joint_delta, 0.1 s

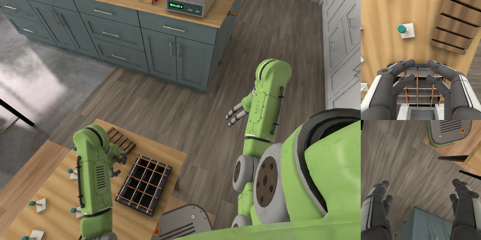R joints 36 -27 82 60 115 154 0, 384 -414 973, 0 0 -100, 19 98 0, 126, tips 18 -74 147, 18 74 147, -18 74 147, -18 -74 147. L joints -7 -22 42 90 125 142 -89, 406 155 861, 0 -1 -100, 76 -65 0, 24, tips 19 20 147, 18 -20 147, -18 -20 146, -18 20 147. Torso joints 758. Base. Camera 98 -23 1591, 51 -17 -84, -32 -95 0

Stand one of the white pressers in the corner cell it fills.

R499500500500500500500500 L579495504492509481439500t500500500i500499500m500500501r500500500 B500500500
